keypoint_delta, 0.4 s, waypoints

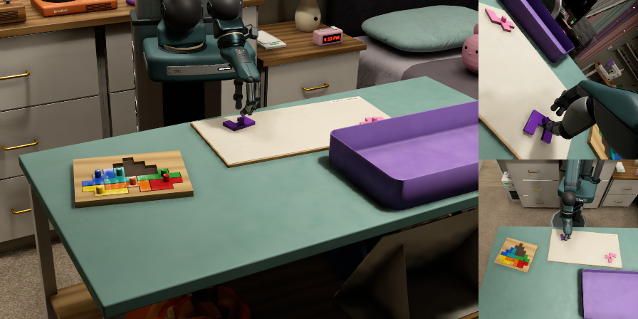R 18 653 1558, -10 99 -4, 47 2 -88, 21, tips 15 29 124, 24 65 126, 7 65 125. Camera 712, 1 45 89, 100 -1 0

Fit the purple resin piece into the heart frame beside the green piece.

R487495496530502512519501507t500500500i500500500m500501500
